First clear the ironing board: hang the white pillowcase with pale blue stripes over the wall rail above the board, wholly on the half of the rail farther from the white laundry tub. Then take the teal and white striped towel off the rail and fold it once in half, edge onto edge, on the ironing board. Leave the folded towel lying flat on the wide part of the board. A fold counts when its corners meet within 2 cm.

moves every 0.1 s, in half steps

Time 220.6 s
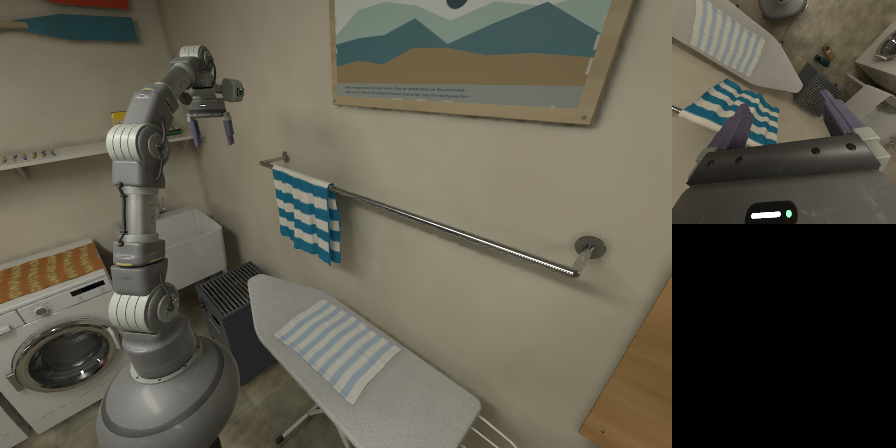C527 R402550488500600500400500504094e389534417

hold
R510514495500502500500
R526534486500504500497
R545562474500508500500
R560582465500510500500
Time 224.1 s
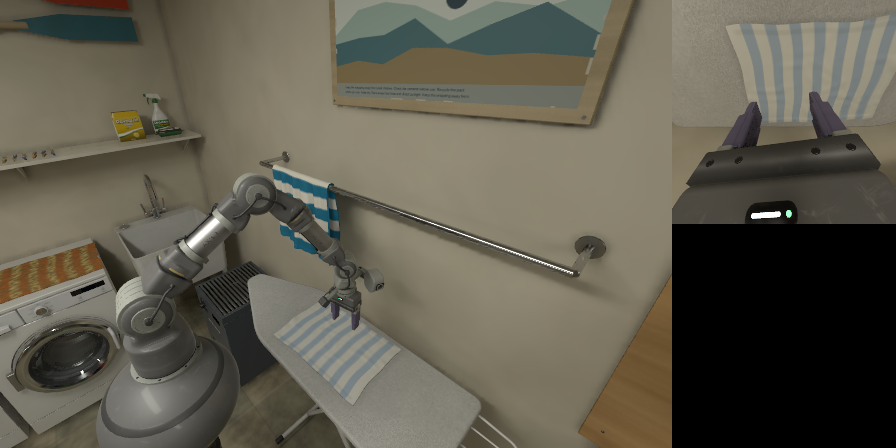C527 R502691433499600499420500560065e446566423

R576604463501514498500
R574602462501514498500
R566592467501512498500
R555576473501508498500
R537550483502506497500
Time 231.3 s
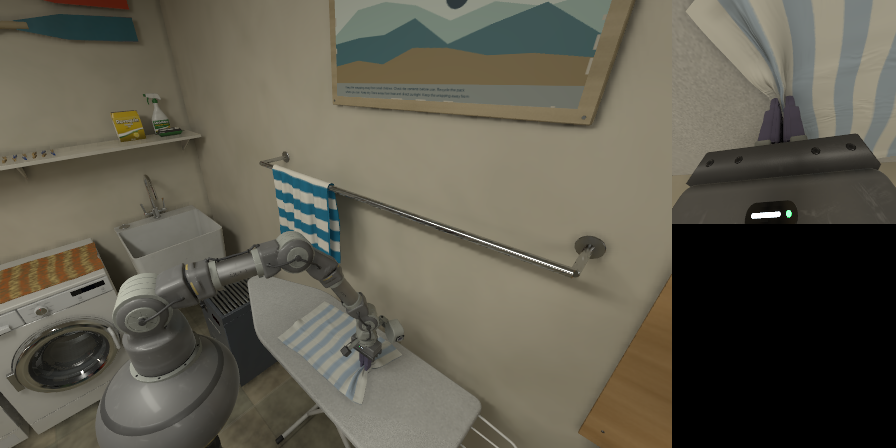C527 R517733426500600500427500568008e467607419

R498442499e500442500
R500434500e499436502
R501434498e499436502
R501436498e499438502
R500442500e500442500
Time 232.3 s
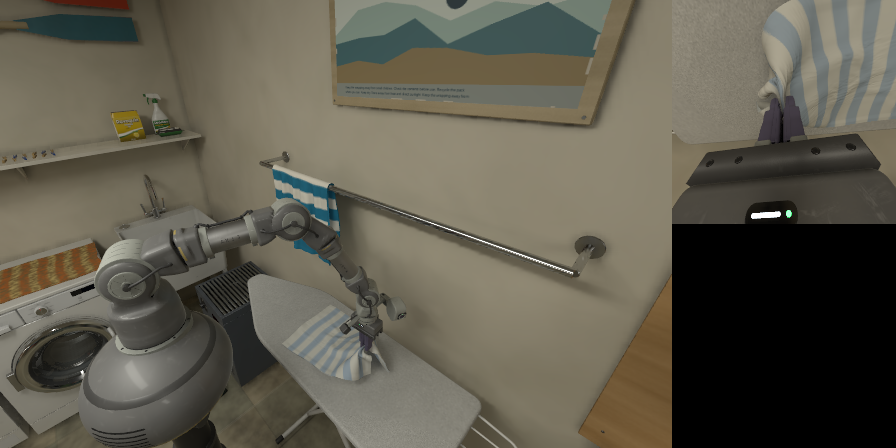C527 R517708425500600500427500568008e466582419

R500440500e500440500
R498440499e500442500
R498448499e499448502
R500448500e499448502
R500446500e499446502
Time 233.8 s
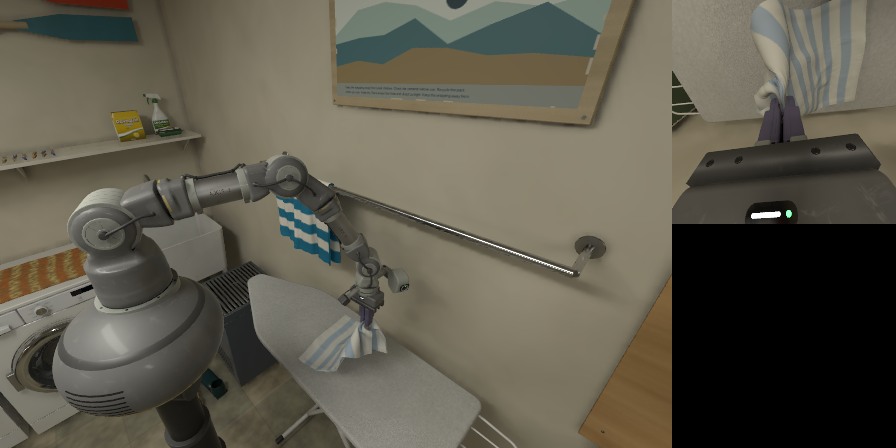C527 R517681425500600500427500568008e467554419

hold
hold
hold
hold
hold
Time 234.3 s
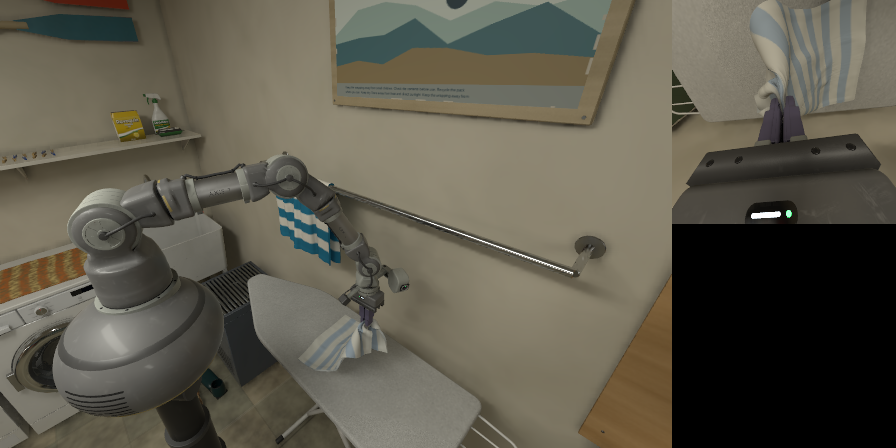C527 R517681425500600500427500568008e467554419

hold
hold
R495476490500492493500
R490450479499484483500
R484420466500476474500
R478402457500472467500
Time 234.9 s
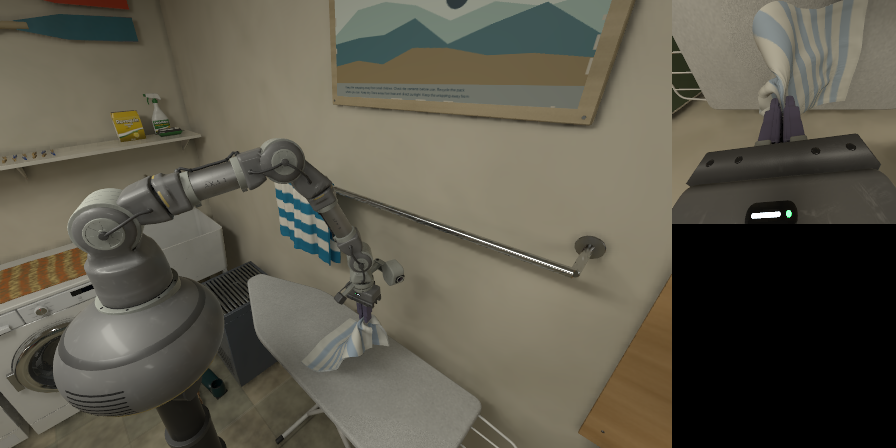C527 R516672422510599501421508561007e466545418

R475394453501468465500
R475390453499468464500
R477390454499468464500
R479388455499468464500
R480384457499466464500
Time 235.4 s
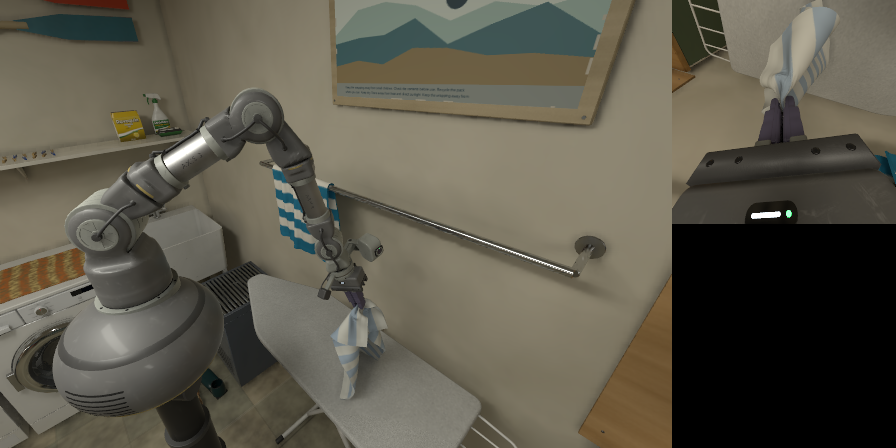C527 R511649412536593506414531541007e460518404

R485380457499466464500
R494372461499466464500
R501366465501468465500
R512360470500468467500
R522358474500470467500e419426415
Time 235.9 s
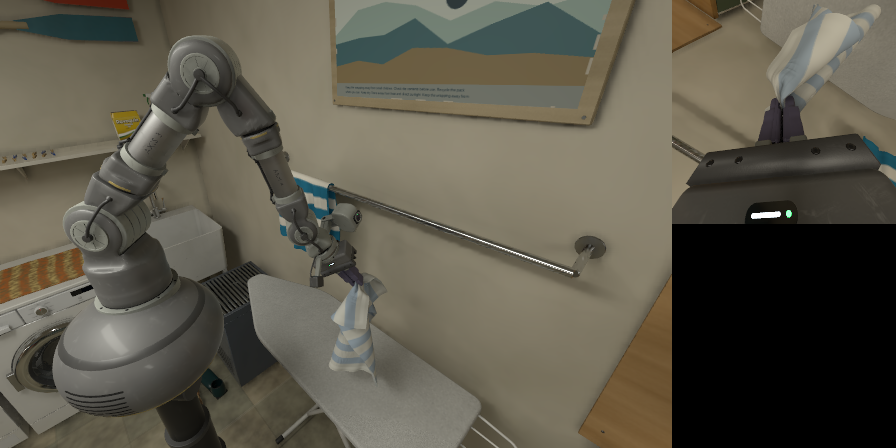C527 R510621405557581517418553520007e447498386

R533358478501472469500
R542358482501474472500
R547358485500476474500
R552358488499478476500
R555360492499480476500
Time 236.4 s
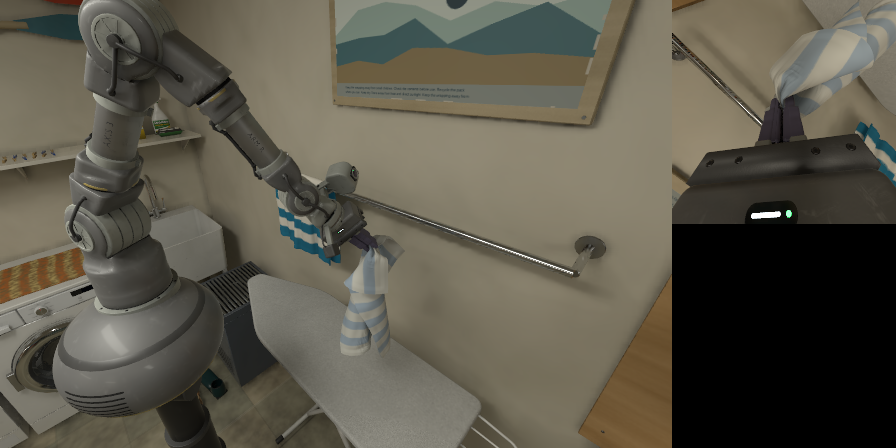C527 R519592402567569528427568506007e430486371

R554362494501480477500
R554364494502478475500
R555362492502478475500
R555360492502478475500
R555358492502480475500
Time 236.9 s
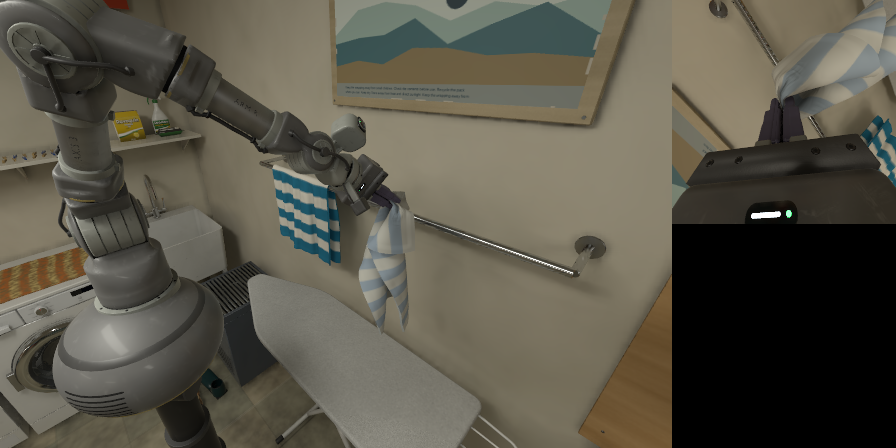C527 R530563401572557539439579496007e421487351

R555356492503478473500e500570374
R552356493503478473500e513578390
R551356495503478473500e528584408
R551358495502478475500
R551360495502478475500
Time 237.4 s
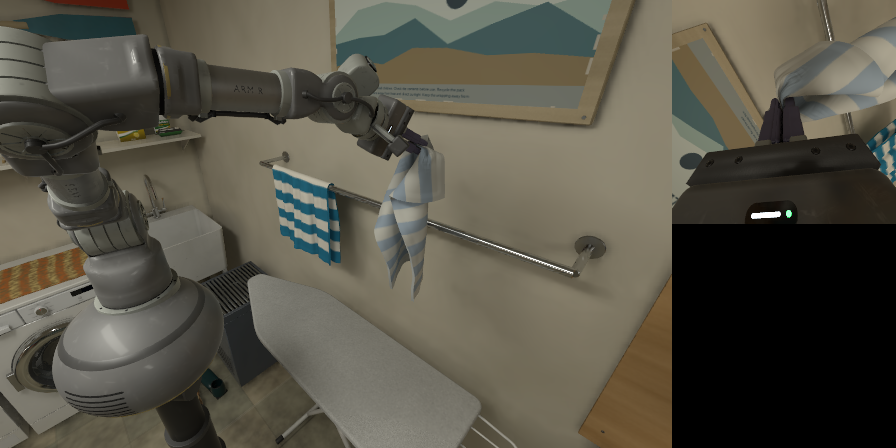C527 R541532399575544550456589488007e423503328

R553364496502478475500
R553364498502478475500
R556366505502478475500
R565374518503480476500
R577386532505482477500
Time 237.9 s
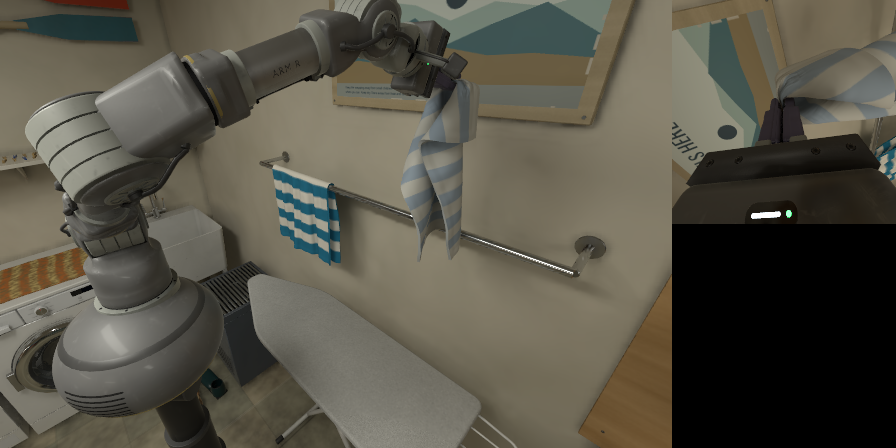C527 R553504399572531562474595483007e438516328

R590408555507486478500
R600430574507490481500
R606456591508496484500
R602476596509498487500
R584498587508500488500
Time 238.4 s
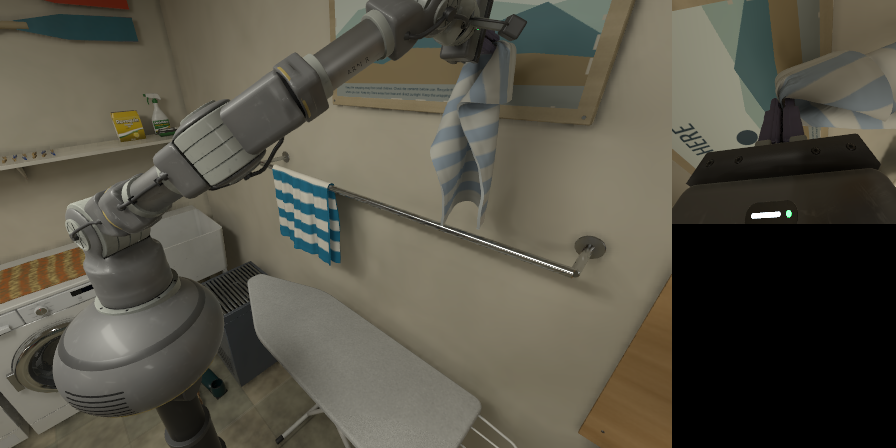C527 R574492414571520568485598487007e458521354

R565512570
R551520554504502493500
R543522544504502493500
R536534537
R524548529
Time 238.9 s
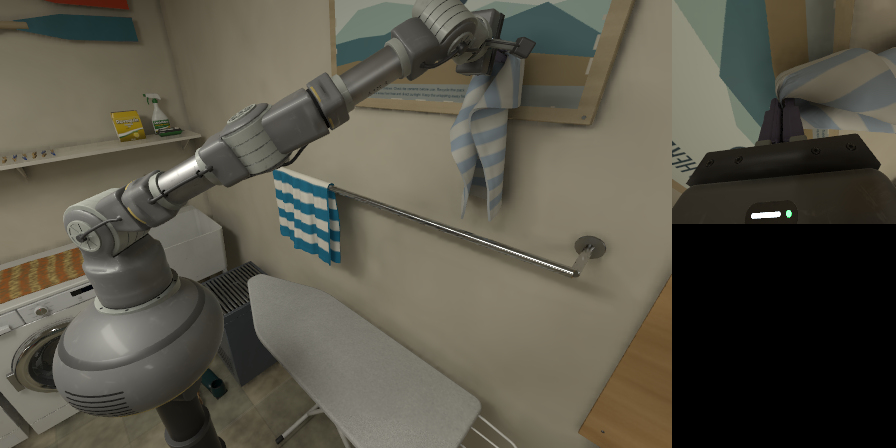C527 R584497424572515568489599489007e466524378

R514562516
R507566504
R503586499
R501610506
R498632506
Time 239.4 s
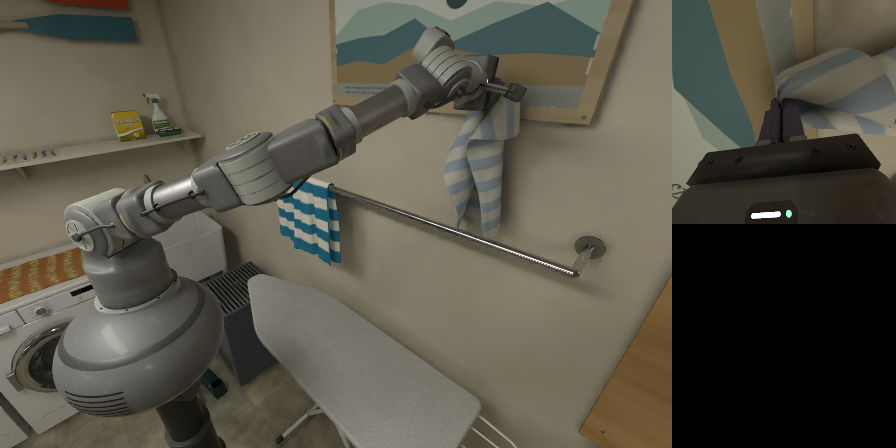C527 R586515426573515567489599490007e467533364

R497642501
R493642493
R488640490
R468628475499498502500
R446610454497498505500e464544404
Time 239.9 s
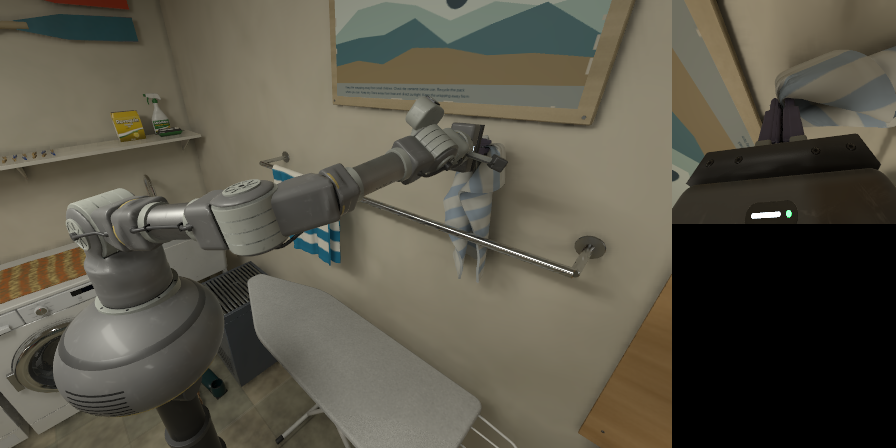C527 R583545424572515567489599489007e466547349

R424588430494498506500e443514388
R410572414493500507500e430498384
R403564410493500507500e422490388
R404564413492498509500
R410574419493498507500
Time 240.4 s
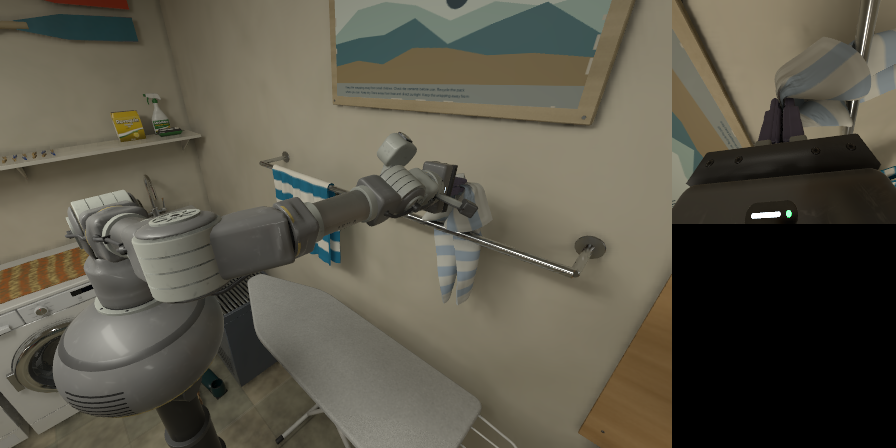C527 R565560406572522566484598485007e452547326

R418586424493498507500
R434606436
R450620452
R465632466
R475638477
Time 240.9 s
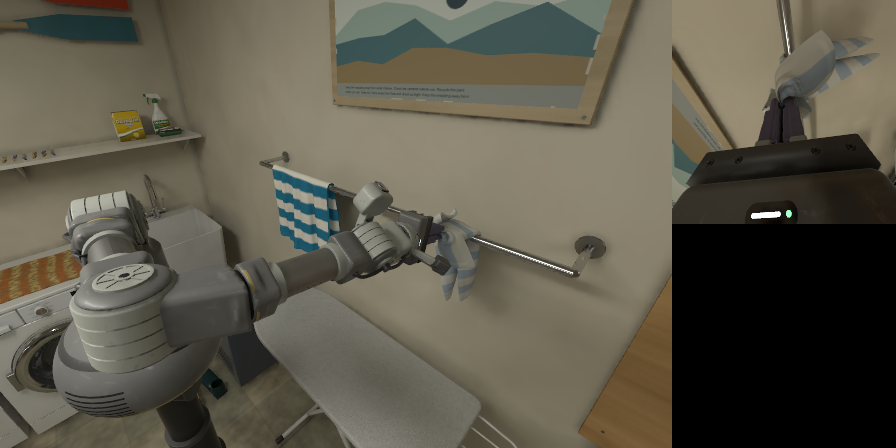C527 R553584395571525566482597483007e440558312

R486634489
R501628503501500498500
R519618519502500497500
R533610533505500496500
R544598542505500496500
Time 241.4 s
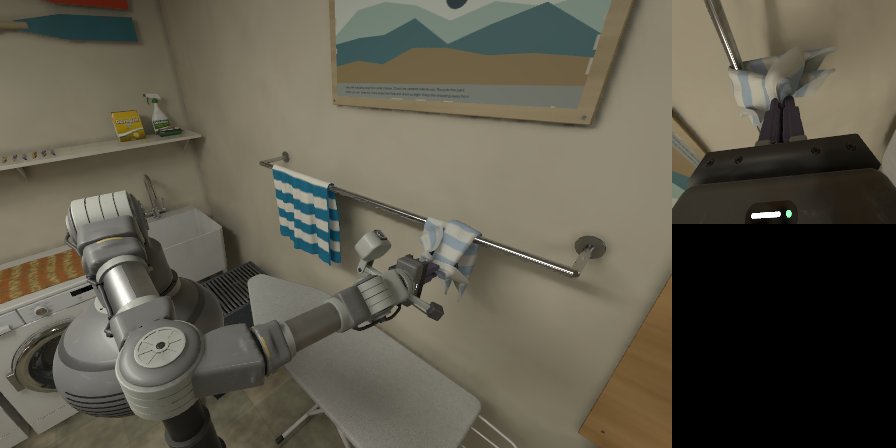C527 R555610397571522567484598485007e440584315

R549592546506500494500
R547584545504500493500
R542574539503502495500e521580575
R529552526502502497500e518538550
Re512508522
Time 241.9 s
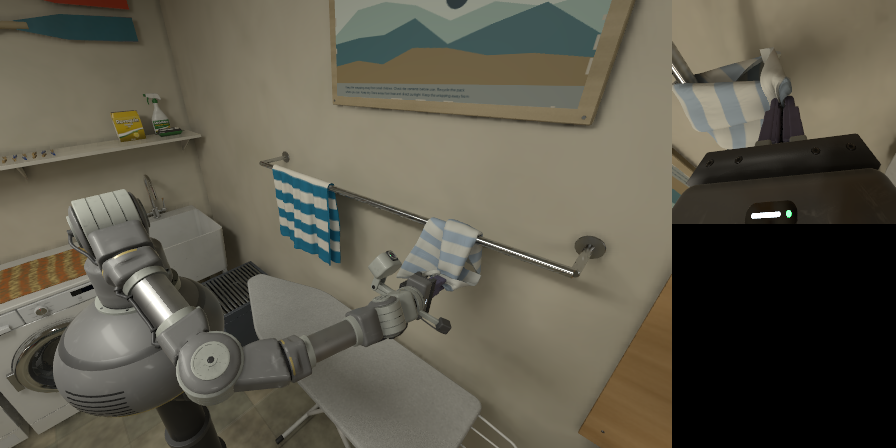C527 R564626405572518567487598488007e444606330

hold
hold
R500498500
hold
hold
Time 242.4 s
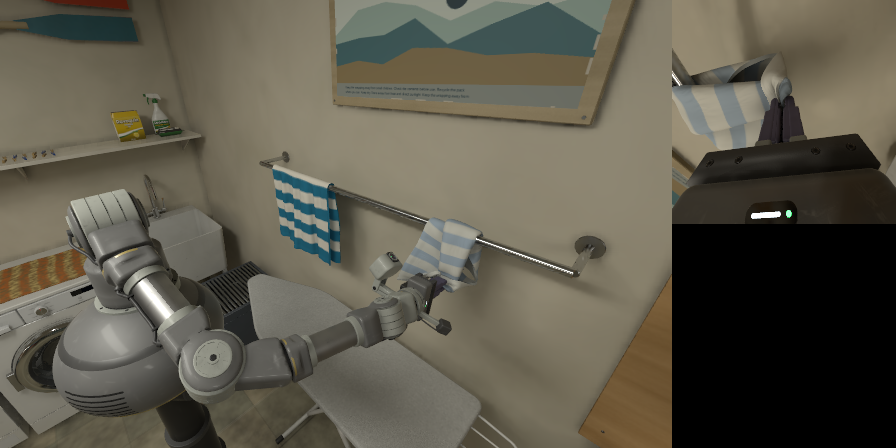C527 R564626405572518567487598488007e445606331

hold
R499498502
hold
R499498502
hold
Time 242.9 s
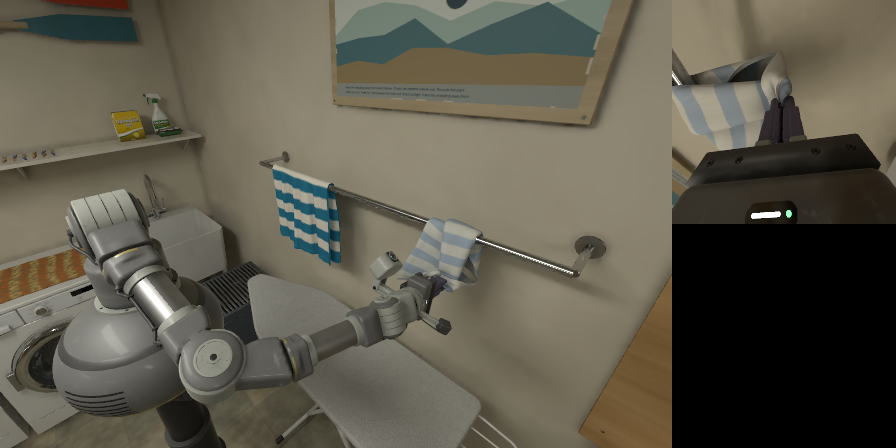C527 R564626405572518567487598488007e445606331

hold
hold
hold
hold
hold
hold
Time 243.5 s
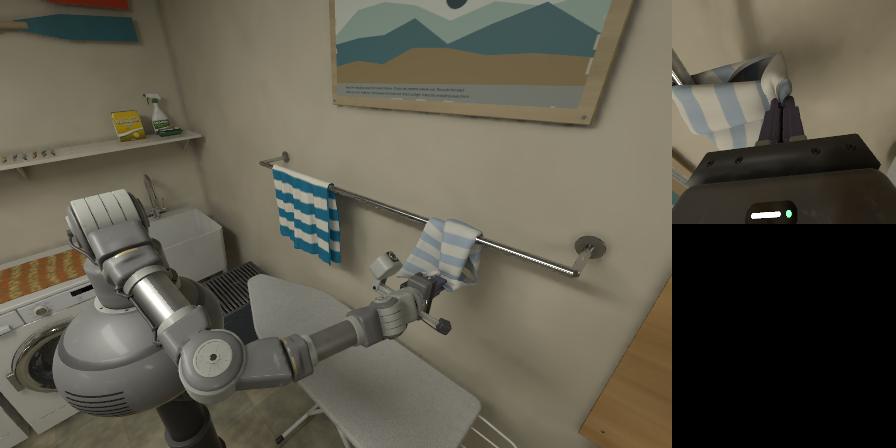C527 R564626405572518567487598488007e445606331

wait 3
R498498499501500498540
hold
hold
R499498502
hold
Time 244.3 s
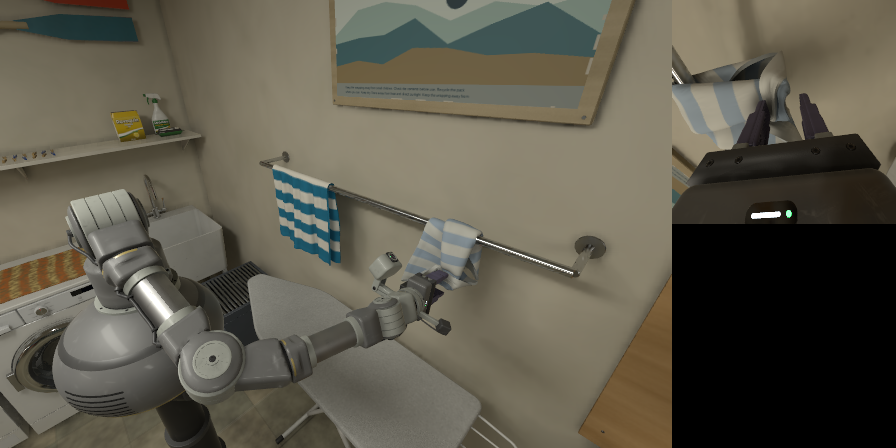C527 R564626405572517567488599488047e445606331

hold
R497498498
R484496485
R467494470
R447490452
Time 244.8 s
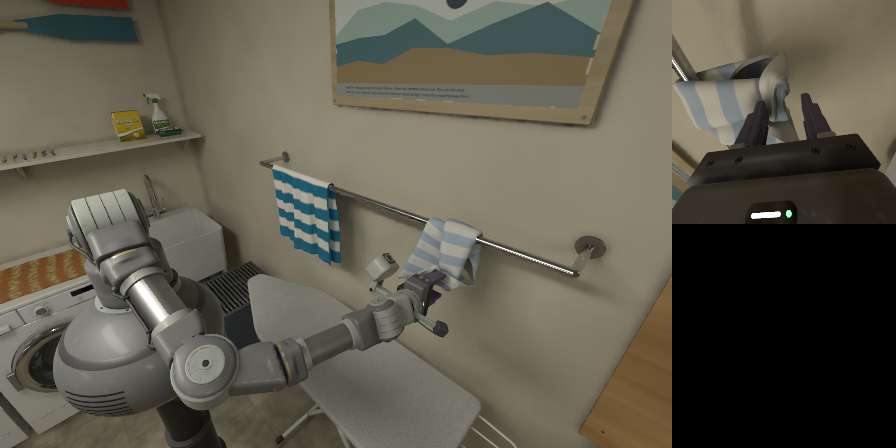C527 R561625402572517567488599488047e443606329

R434488439
R430486434
R431488437
R440488445
R451492457
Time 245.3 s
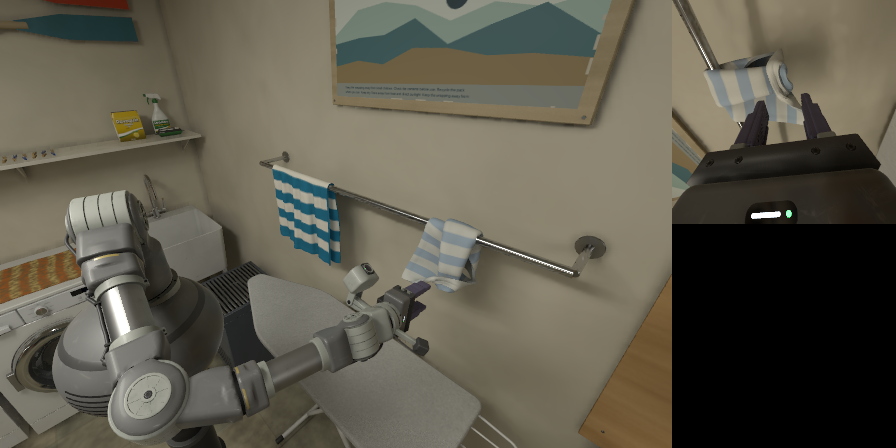C527 R547623390572517567488599488047e429605316

R470494473
hold
hold
hold
hold
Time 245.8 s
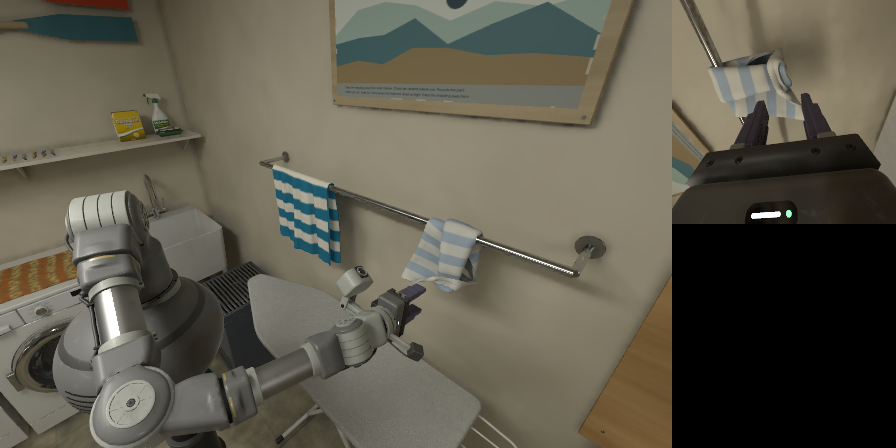C527 R544622387572517567488599488047e425605313

hold
hold
R500500500
hold
hold
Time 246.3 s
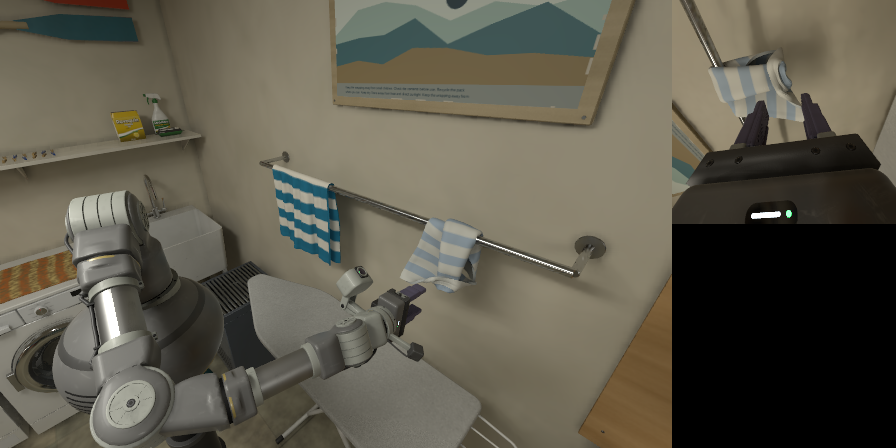C527 R544622387572517567488599488047e425605313

hold
hold
R485482519493500507500
R468466539487500513500
R452450557481498519500
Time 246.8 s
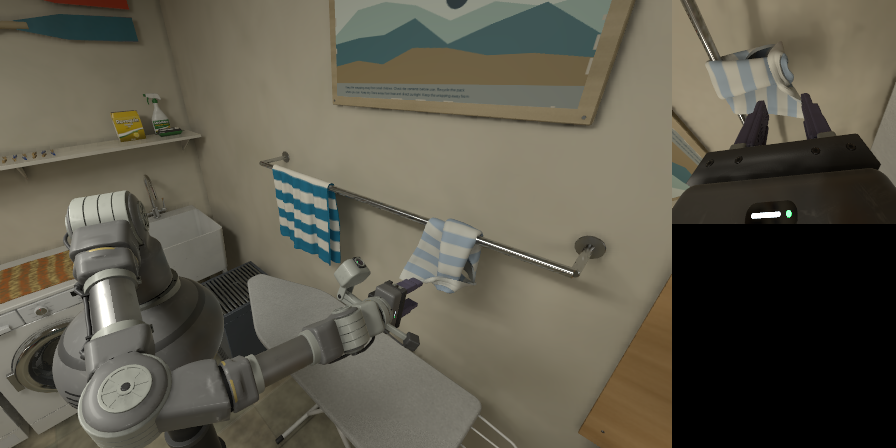C527 R542619391571523566484597484047e428594310

R442448560479498522500
R439444566477500525500e568208541
R433436571474500529500e557210586
R428430575472500529500e537224624
R425424580471500531500e514246649
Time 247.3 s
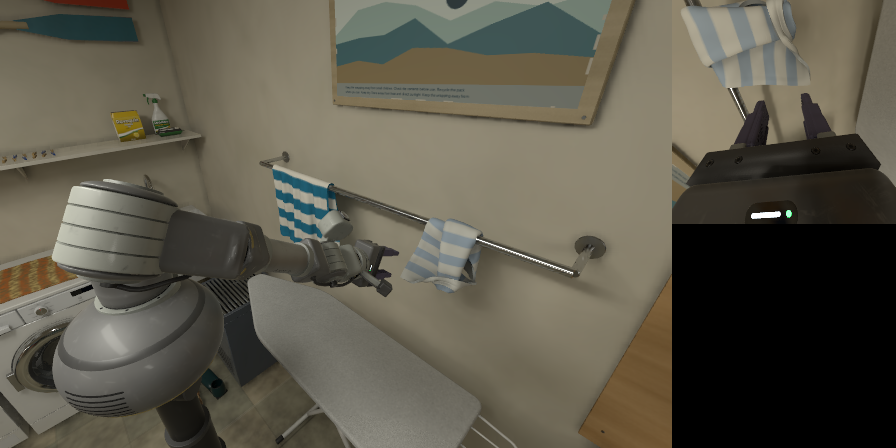C527 R528606405564547561466588468047e441535318

R423426584471500531500e492276665
R423428591471500531500e472308674
R424432596471500531500e457338679
R427438603471498531500
R431444608472498529500
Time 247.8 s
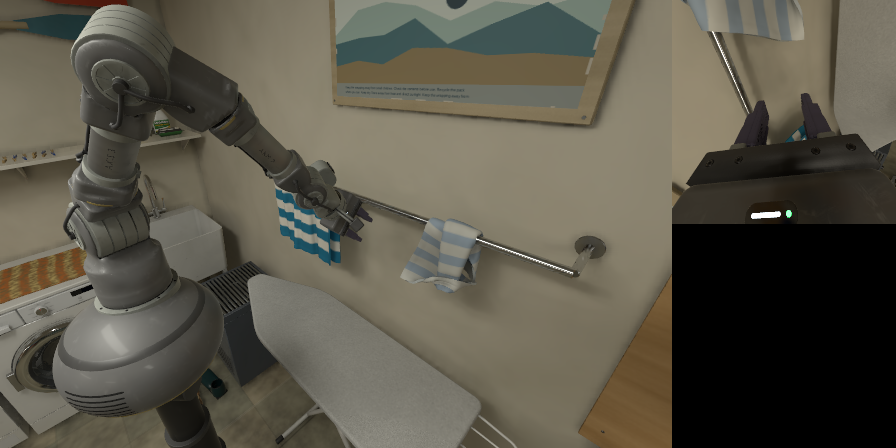C527 R512592425551572548447570452047e436495354

R433450612473498528500
R437454617474500526500
R438456619474500526500
R440458620476500527500
R440460620476498527500
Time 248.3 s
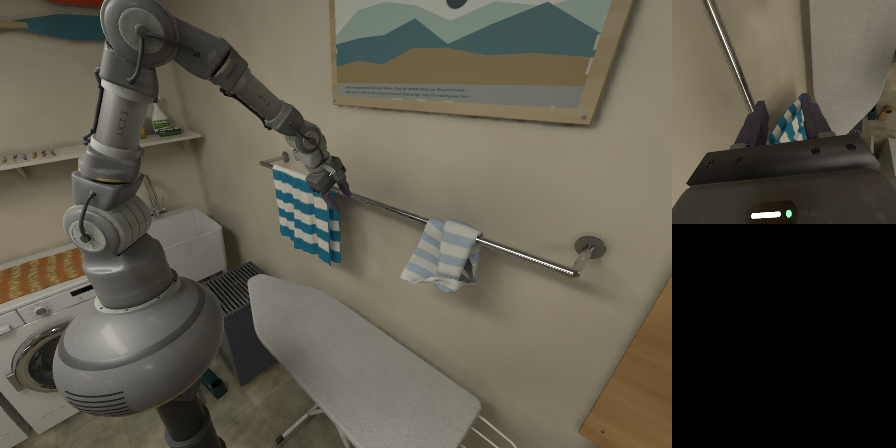C527 R499583449535588533435548440047e425482387

R441462619477498525500
R441464619475498524500
R441464619475500524500
R440466620475500524500
R450468620477500525500
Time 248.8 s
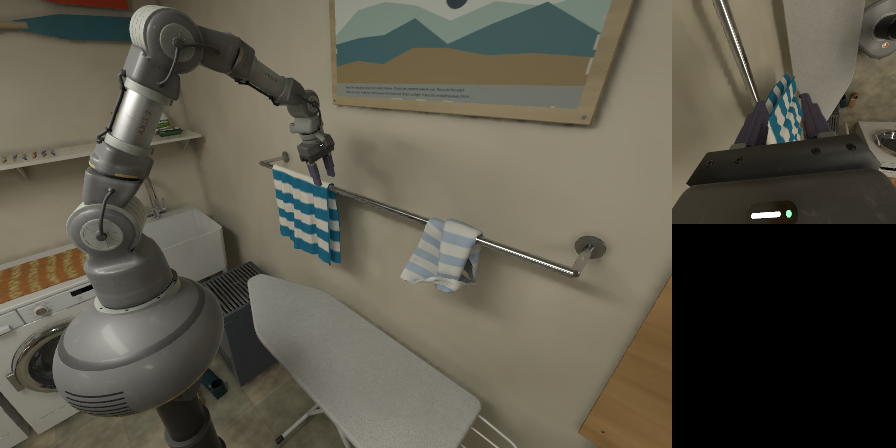C527 R487576474518597516429524434047e425485404

R463478617478500524500
R483490615482500521504
R500502612484500518500
R511508605488498516505
R516510591490498512500
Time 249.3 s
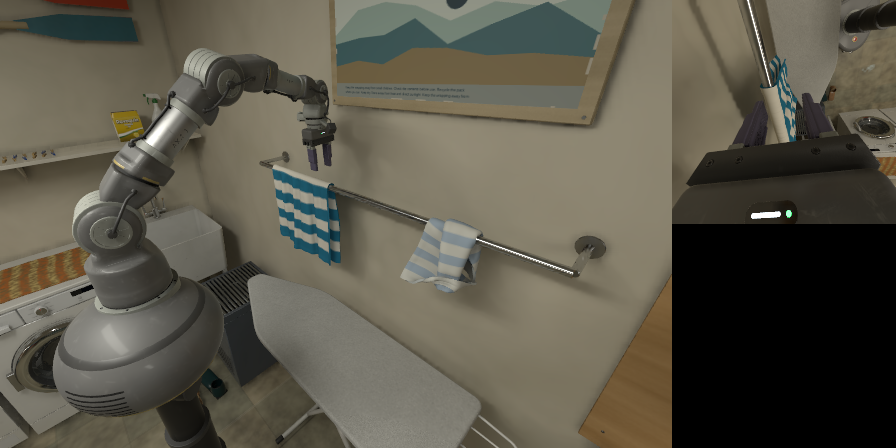C527 R485574498503600502427504432052e435501425

R514510568492498509500
R507506538
R503504514499500502500
hold
hold
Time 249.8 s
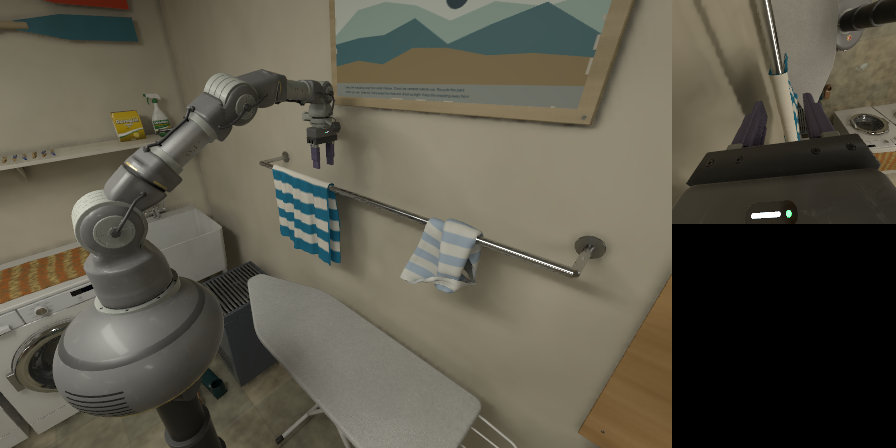C527 R486575505500600499427499432052e438513436

hold
hold
hold
hold
hold
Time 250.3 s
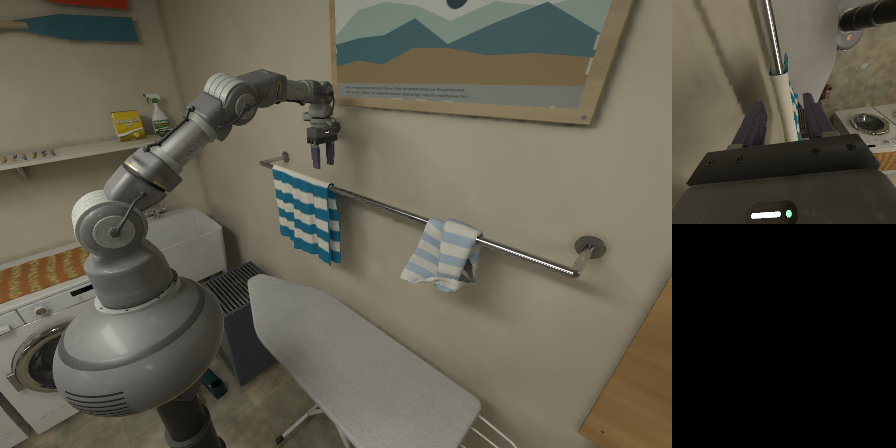C527 R486575505500600500427500432052e438513436

hold
R499522502
R500546504
R500568504
R500576504501500498497
R500576504
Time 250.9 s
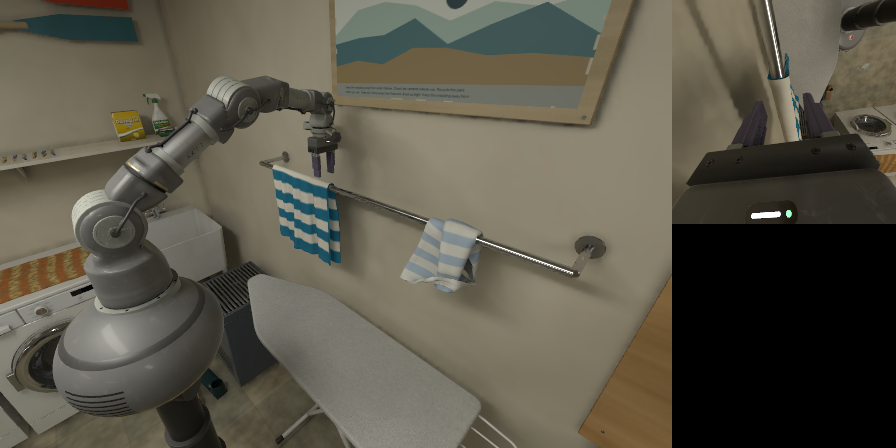C527 R486585506500600500427499432052e439515436

R499572502
R498566499
R498558499500500500478
R500536500
hold
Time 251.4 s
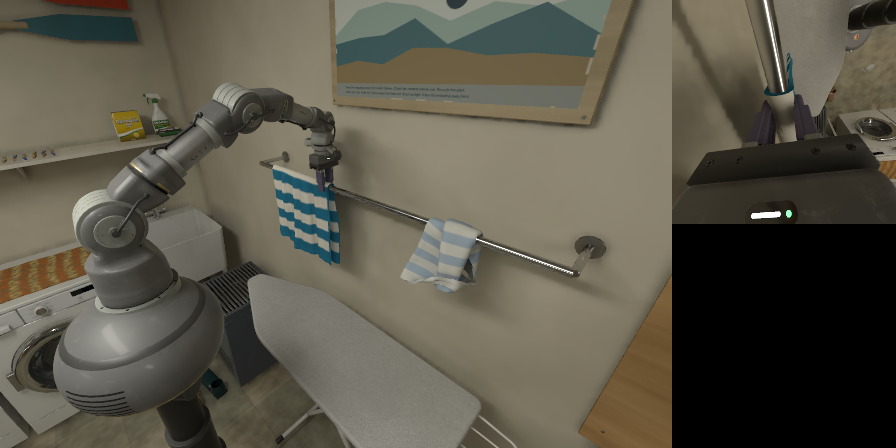C527 R487598506501600500427500432028e441518438

hold
R497504498
hold
hold
hold
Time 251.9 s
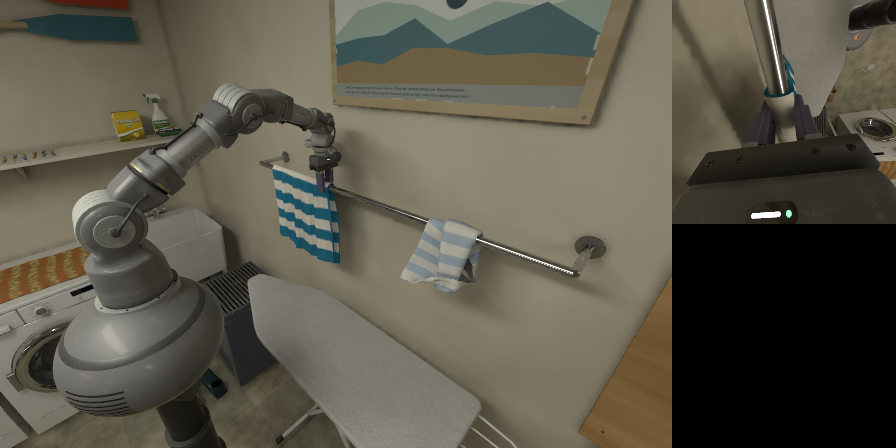C527 R487598506501600500427501432028e441518438

R500504493
R515504476
R534504455e524496470
R556502431
R571502415
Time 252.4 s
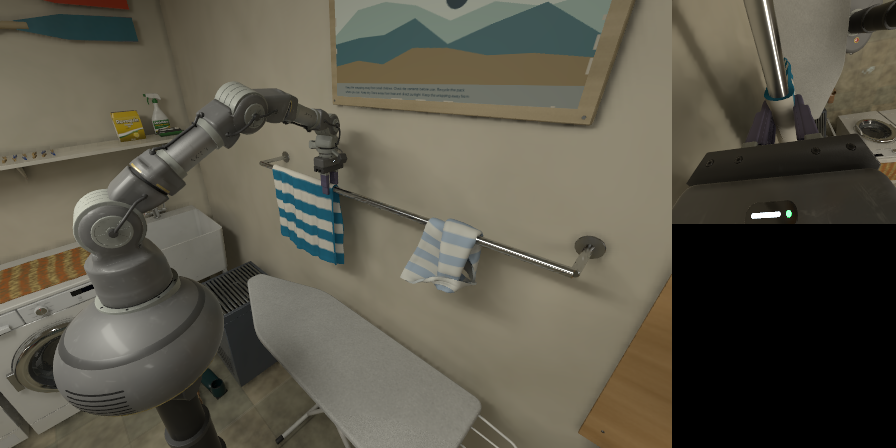C527 R493598500501600500427501432028e444518434

R580502409
R581502407
R581502407
R582502405
R582502405
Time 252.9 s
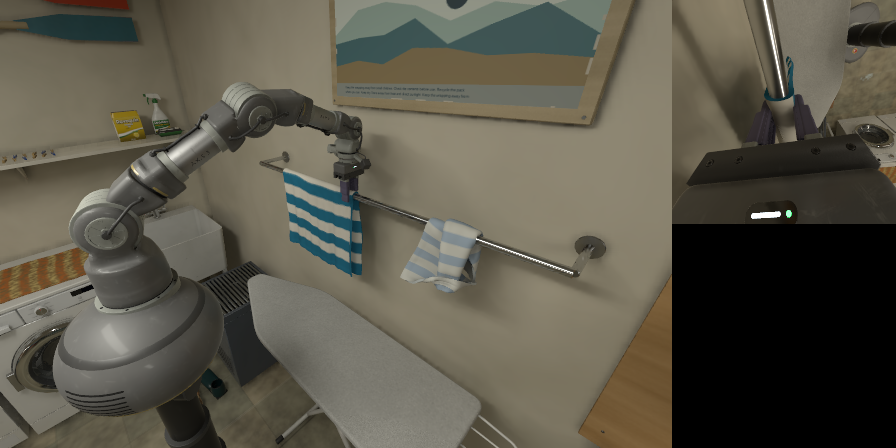C527 R509598482500600501427501432028e451518424

R582502405
R581502407
R582502405
R582502405
R582502405
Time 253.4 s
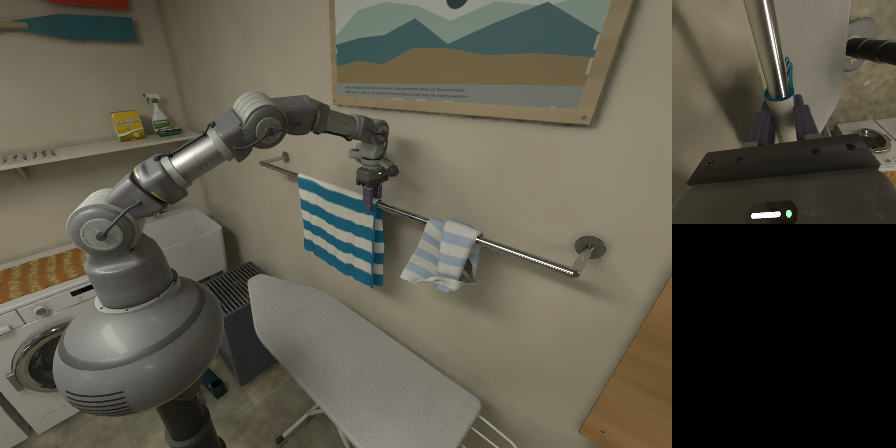C527 R526598464500600501427501432028e458522416

R581500407
R580502409
R569502418
R555502433500500500524
R535500456
